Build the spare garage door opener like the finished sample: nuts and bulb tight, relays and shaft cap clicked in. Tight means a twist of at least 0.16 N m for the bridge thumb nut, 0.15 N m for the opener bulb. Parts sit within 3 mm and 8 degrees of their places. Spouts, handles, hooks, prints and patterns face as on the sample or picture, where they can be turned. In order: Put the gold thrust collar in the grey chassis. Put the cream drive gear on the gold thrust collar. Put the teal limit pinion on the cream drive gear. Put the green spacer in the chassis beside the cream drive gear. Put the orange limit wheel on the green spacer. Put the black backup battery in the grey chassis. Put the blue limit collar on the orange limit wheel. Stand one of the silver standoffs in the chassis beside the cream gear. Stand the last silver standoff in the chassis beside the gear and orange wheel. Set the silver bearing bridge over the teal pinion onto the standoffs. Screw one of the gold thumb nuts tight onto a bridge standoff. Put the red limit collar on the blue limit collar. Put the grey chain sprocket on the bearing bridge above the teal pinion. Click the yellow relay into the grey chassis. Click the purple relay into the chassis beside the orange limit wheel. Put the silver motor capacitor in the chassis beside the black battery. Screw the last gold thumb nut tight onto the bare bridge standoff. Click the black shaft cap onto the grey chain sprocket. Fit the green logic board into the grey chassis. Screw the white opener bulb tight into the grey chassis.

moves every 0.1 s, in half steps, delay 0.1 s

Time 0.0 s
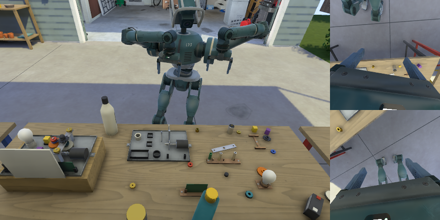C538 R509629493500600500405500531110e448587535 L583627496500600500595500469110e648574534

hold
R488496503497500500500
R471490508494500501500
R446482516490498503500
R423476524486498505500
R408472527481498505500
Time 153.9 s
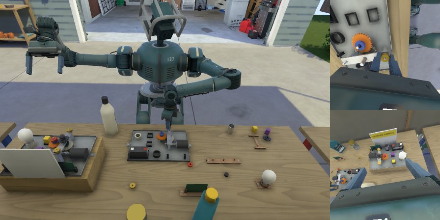C538 R376591420505568427400500493110e361611507 L507677429500600500542500591022e581608440

L501500498500528500500
L501500498500546500500
L501500498500564500500
L501500498500574500500e500500500
L501500498498572499500
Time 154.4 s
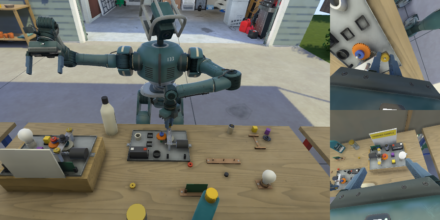C538 R376591420505568427400500493110e361611507 L507677429499600500576500566022e581609440

L501500498498556499500
L500500497500536500500
L500500497500526500500
L500500497500526500500
L500500497500526500500
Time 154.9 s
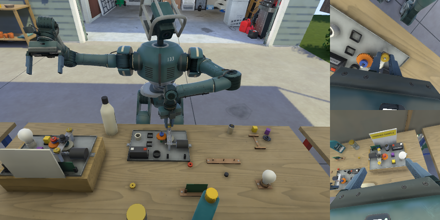C538 R377591420505568427400500493110e361611507 L507677429500600500596500529022e581609439

L500500497500528500500
L500500497498544499500
L500500497498564499500e500496500
L500500497500574500500
L500500497500576500500
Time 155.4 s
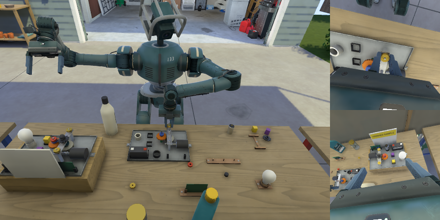C538 R377591420505568427400500493110e361611507 L508677429500600500599500487022e581609439

L500500497500576500500
L500500497500576500500
L500500497500576500500e500496500
L500500497499576502500
L500500497499570502500
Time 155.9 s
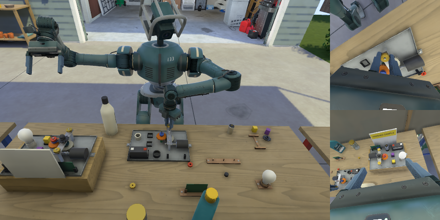C538 R377591420505568427400500493110e361611507 L508677429500600500568500427022e581610439

L500500497500558500500
L500500497500536500500
hold
hold
hold
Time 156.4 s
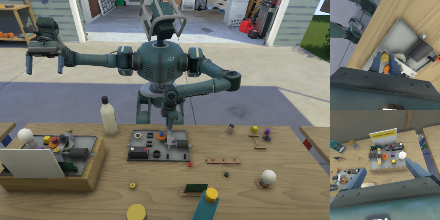C538 R376591420505568427400500493110e361611507 L508677429500600500538500408022e582610439

L500500497500498500510
L500500497500498500509
hold
hold
L499500502500476500500
L499500502500434500500
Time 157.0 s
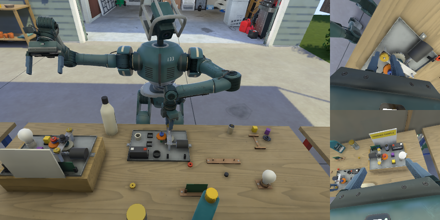C538 R377591420505568427400500493110e361611507 L508677429500600500539500408031e581610439

L500500500500402500500
L500500500498390499500e500494500
L500500500498390499500
L500500500499390502500
L500500500499390502500e502496501
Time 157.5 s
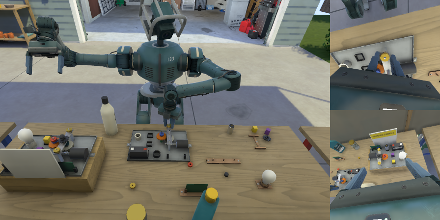C538 R377591420505568427400500493110e361611507 L508677429501600500594499465031e581610439

L500500500500388500500
L500500500500388500500
L500500500500390500500e502490501
L502500501500390500500
L500500500500390500500
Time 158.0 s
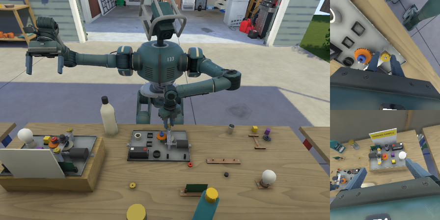C538 R377591420505568427400500493110e361611507 L508677429500600500579500561031e581608439

L500500500500390500500
L500500500499390502500
L500500500499390502500
L500500500500390500500
L500500500500390500500e497490500
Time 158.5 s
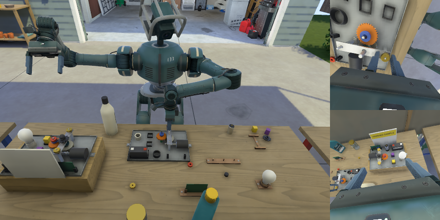C538 R377591420505568427400500493110e361611507 L508677429500600500491500600031e581608440

L500500500500390500500
L500500500500390500500
L500500500500390500500
L500500500500390500500
L500500500500390500500e497492500
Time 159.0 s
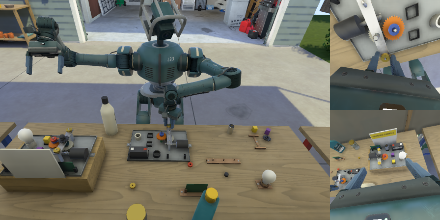C538 R377591420505568427400500493110e361611507 L508677429500600500411500546031e581606440

L500500500500390500500
L500500500500390500500
L500500500500390500500
L500500500500390500500e494488501
L499500502500388500500
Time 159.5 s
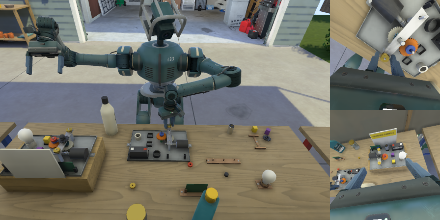C538 R377591420505568427400500493110e361611507 L508677429500600500414500450031e581605440

L500500500500390500500
L500500500500414500500
L500500500500458500500
L500500500500488500500
hold
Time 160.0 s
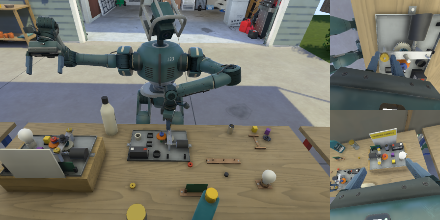C538 R377591420505568427400500493110e361611507 L508677429500600500475500403031e580603440

L500500500500500500488
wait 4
L500500500500500500496
hold
hold
L498500499500532500500
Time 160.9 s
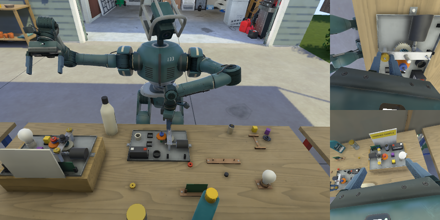C538 R377591420505568427400500493110e361611507 L508677429500600500476500403022e580603440

L498500499500562500500
L498500499500576500500
L500500500500576500500
L500500500500576500500e500500500
L500500500500578500500
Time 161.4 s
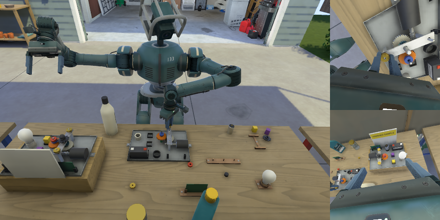C538 R377591420505568427400500493110e361611507 L508677429500600500433500426022e580604440

L500500500500576500500
L500500500500576500500
L500500500500576500500
L500500500500576500500
L500500500500578500500e500500500
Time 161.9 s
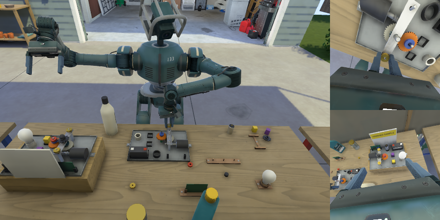C538 R377591420505568427400500493110e361611507 L508677429500600500401500487022e581605440

L500500500500576500500
L500500500500576500500
L501500498500576500500
L501500498500576500500
L501500498500576500500
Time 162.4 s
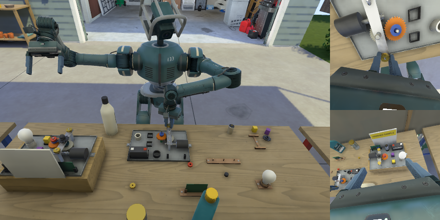C538 R376591420505568427400500493110e361611507 L507677429500600500416500554022e581606440

L501500498500576500500e497496500
L501500498500576500500
L501500498500578500500
L501500498500578500500
L501500498500576500500
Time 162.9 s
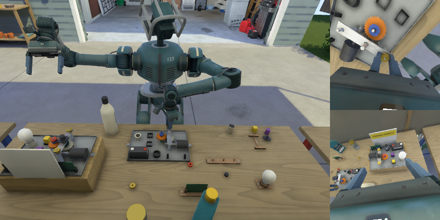C538 R376591420505568427400500493110e361611507 L507677429499600500471500596022e581607440

L501500498500574500500
L501500498500576500500
L501500498498576499500
L500500500500500500500
hold
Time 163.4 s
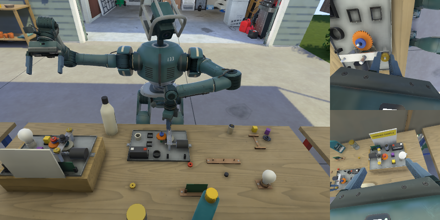C538 R377591420505568427400500493110e361611507 L508677429500600500538500592022e581608440

hold
hold
hold
L500500500500502500504
L500500500500514500500
L500500500500528500500
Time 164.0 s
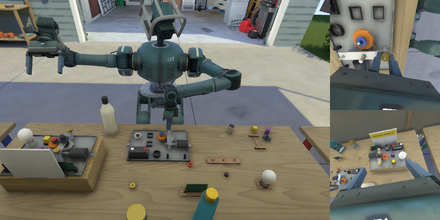C538 R377591420505568427400500493110e361611507 L508677429500600500527500596022e581609440

L500500500500534500500
L500500500500534500500
L500500500500522500500
hold
hold
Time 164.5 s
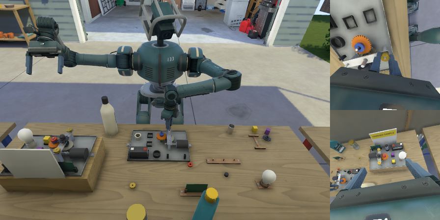C538 R377591420505568427400500493110e361611507 L508677429500600500548500587022e582609440

L500500500500502500510
hold
hold
hold
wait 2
L499482502
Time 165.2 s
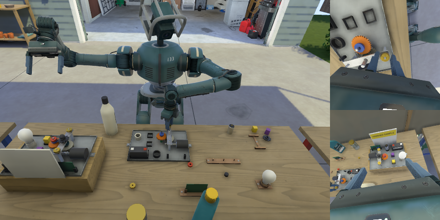C538 R377591420505568427400500493110e361611507 L508677429500600500549500587032e582609440

L501464498
L505444487500504500500
L513440470500510500509e508468509
L523468444500516500500e514484508
L535504423500522500500
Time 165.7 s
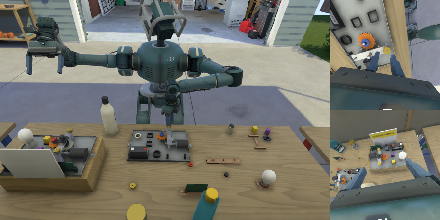C538 R377591420505568427400500493110e361611507 L509667426499600500552500585035e583604441

L541526412500524500500
L539530411500526500500
L538530413500526500500
L537530414500526500500
L538530413497526500500
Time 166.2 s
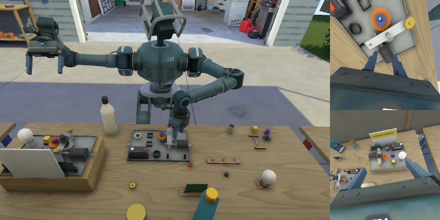C538 R377591420505568427400500493110e361611507 L518671406500600501568500574041e585609441

L537530414497524500500
L536530419500524500500
L531526425500522500500
L523518442497516500500
L515512461497512500500
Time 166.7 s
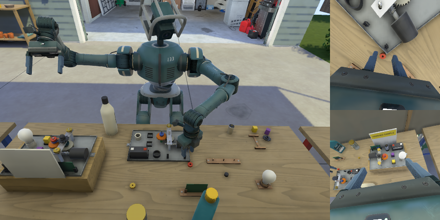C538 R377591420505568427400500493110e361611507 L529680382500600501583499555041e579615438

L508506481
hold
hold
hold
L503518502
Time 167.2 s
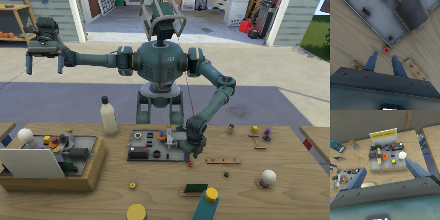C538 R377591420505568427400500493110e361611507 L531681377500600500586500551041e576617437

L505536504
L505546504
L503544502
L502538501
L500530500
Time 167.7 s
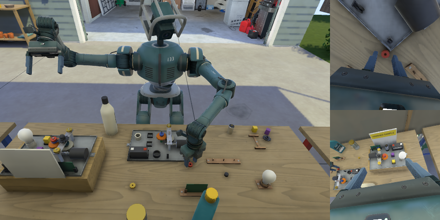C538 R376591420505568427400500493110e361611507 L532691378500600500586500551041e577621437

L500516500
hold
hold
L500500500500500500478
hold
hold
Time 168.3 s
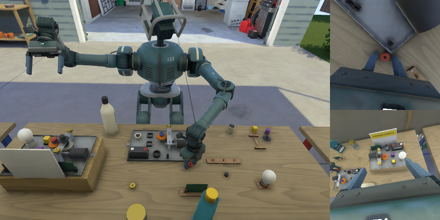C538 R377591420505568427400500493110e361611507 L532694378500600500586500551037e576623437

hold
hold
hold
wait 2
L499480502
L495456506e506472499
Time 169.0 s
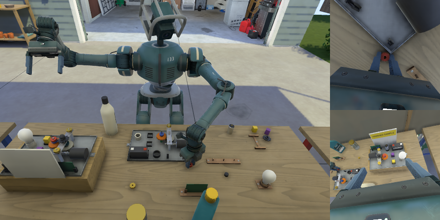C538 R377591420505568427400500493110e361611507 L532693378500600500586500551023e576623437

L481436521500498500500e512460501
L465428538500494500500e510458503
L446434556500492500500e509462505
L436448569501490498500e500468503
L432456574501490498500
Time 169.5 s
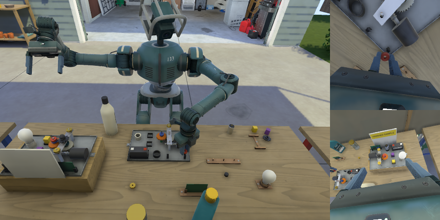C538 R376591420505568427400500493110e361611508 L523677387500600499584500554023e579614438

L431458575502490501500
L429456574502490501500
L429456574500490500500
L430462572501490498500
L438474566501492498500
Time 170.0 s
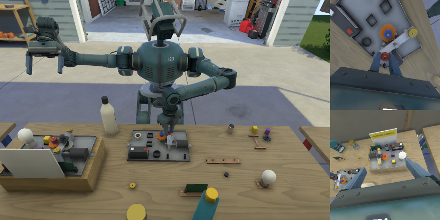C538 R376591420505568427400500493110e361611507 L504665407500600499578500562023e574606437

L458500543
L480524520502498501500
L495524506
L499510502
hold
